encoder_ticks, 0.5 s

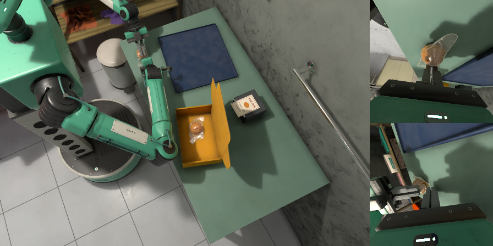R joints 50 36 -83 114 -113 36 73, 443 48 20, 5 78 -62, -4 -62 -79, 2. L joints 48 52 -72 119 83 -54 -37, 446 98 42, -3 -64 -77, 100 -6 1, 6. Torso joints 616. Base. Camera 305 -747 1187, 15 33 -93, 91 -41 0
2618,2460,1099,3340,759,2457,2879,2,2596,2639,1230,3404,2991,1429,1622,6,616,0,0,2048

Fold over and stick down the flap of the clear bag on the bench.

2649,2437,1096,3352,723,2541,2949,3,2596,2638,1230,3403,2990,1429,1621,8,617,0,0,2048
